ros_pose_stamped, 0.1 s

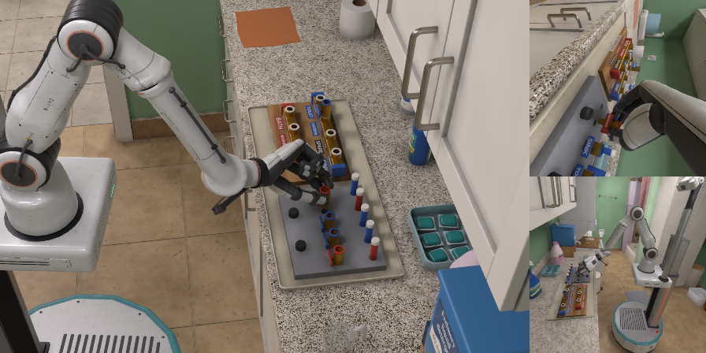R 676 108 80, 82 -8 -56, 9 100 0, 18, tips 22 47 176, 33 86 178, 9 86 178, -14 57 87, -30 57 79. Camera 586 -1113 1352, -2 71 -71, 100 3 0
pose: {position: {x: 0.6759, y: 0.1082, z: 0.0800}, orientation: {x: 0.041, y: 0.883, z: -0.023, w: 0.467}}
gripper: {position: 0.0179}
thumb: {thumb_x: 0.0217, thumb_y: 0.0466, thumb_z: 0.1762}
index: {index_x: 0.0335, index_y: 0.0860, index_z: 0.1776}
middle: {middle_x: 0.0088, middle_y: 0.0857, middle_z: 0.1779}
ring: {ring_x: -0.0138, ring_y: 0.0572, ring_z: 0.0872}
little: {little_x: -0.0298, little_y: 0.0566, little_z: 0.0787}

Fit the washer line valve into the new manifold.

pose: {position: {x: 0.6643, y: 0.1452, z: 0.1050}, orientation: {x: 0.045, y: 0.885, z: -0.025, w: 0.463}}
gripper: {position: 0.0028}
thumb: {thumb_x: 0.0227, thumb_y: 0.0646, thumb_z: 0.1702}
index: {index_x: 0.0323, index_y: 0.0787, index_z: 0.1749}
middle: {middle_x: 0.0080, middle_y: 0.0780, middle_z: 0.1741}
ring: {ring_x: -0.0138, ring_y: 0.0582, ring_z: 0.0832}
little: {little_x: -0.0298, little_y: 0.0576, little_z: 0.0756}
